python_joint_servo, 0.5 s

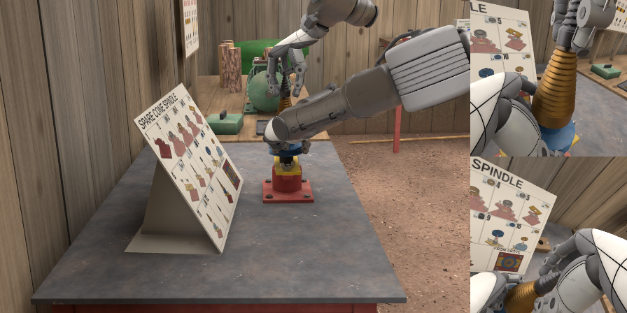R joints 107 43 -104 121 70 -85 135, 615 -78 256, -1 -1 -100, 83 -56 0, 27, tips 15 26 134, 27 71 135, 7 68 136, -11 46 62. L joints 69 42 -87 87 -88 8 -137, 607 -74 123, -21 -69 -69, -93 35 -7, 42, tips 13 -14 133, 26 -96 135, 7 -49 67, -11 -47 60. Torso joints 711. Base. Camera 665 1177 474, 6 -96 -29, -100 -5 -3
right.servo_j([1.866, 0.752, -1.820, 2.110, 1.223, -1.476, 2.364])
right.gripper.move(0.027)
right.move_thumb(0.015, 0.026, 0.134)
right.move_index(0.027, 0.071, 0.135)
right.move_middle(0.007, 0.068, 0.136)
right.move_ring(-0.011, 0.046, 0.062)
left.servo_j([1.197, 0.733, -1.523, 1.515, -1.543, 0.147, -2.386])
left.gripper.move(0.042)
left.move_thumb(0.013, -0.014, 0.133)
left.move_index(0.026, -0.096, 0.135)
left.move_middle(0.007, -0.049, 0.067)
left.move_ring(-0.011, -0.047, 0.060)
torso.move(0.711)
base.move(0.000, 0.000, 0.000)

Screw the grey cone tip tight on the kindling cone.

right.servo_j([1.797, 1.028, -1.897, 2.171, 0.914, -0.734, 1.356])
right.gripper.move(0.031)
right.move_thumb(0.014, 0.027, 0.134)
right.move_index(0.026, 0.074, 0.135)
right.move_middle(0.007, 0.075, 0.136)
right.move_ring(-0.011, 0.043, 0.070)
left.servo_j([1.199, 0.730, -1.523, 1.511, -1.535, 0.156, -2.391])
left.gripper.move(0.028)
left.move_thumb(0.005, -0.062, 0.117)
left.move_index(0.022, -0.037, 0.117)
